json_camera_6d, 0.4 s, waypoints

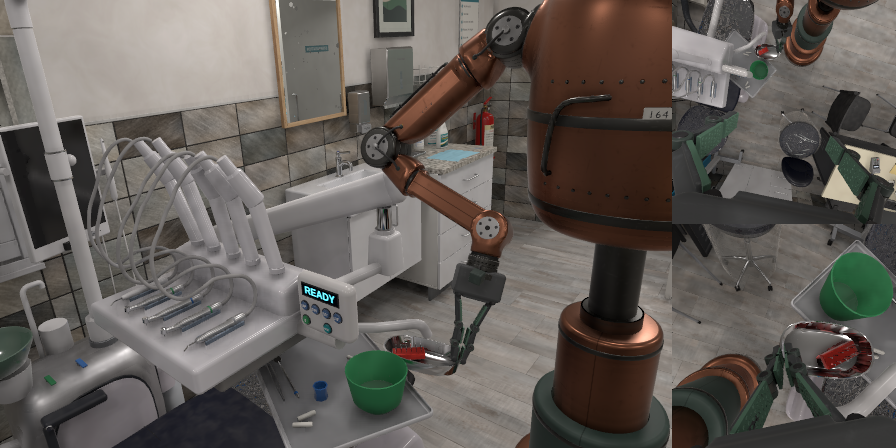R 258 269 1002, -25 97 0, -96 -25 9, 4. L 124 -262 539, 7 94 34, 75 17 -64, 138. Camera 676, -7 -94 -34
{"right": {"position": [0.258, 0.269, 1.002], "rotation": [-0.091, -0.019, -0.996, -0.964, -0.249, 0.093], "gripper": 0.004}, "left": {"position": [0.124, -0.262, 0.539], "rotation": [0.655, -0.295, 0.695, 0.752, 0.173, -0.636], "gripper": 0.138}}

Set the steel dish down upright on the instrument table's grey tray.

{"right": {"position": [0.112, 0.280, 1.057], "rotation": [-0.328, -0.021, -0.944, -0.885, -0.344, 0.315], "gripper": 0.000}, "left": {"position": [0.125, -0.262, 0.539], "rotation": [0.655, -0.295, 0.696, 0.753, 0.173, -0.635], "gripper": 0.138}}
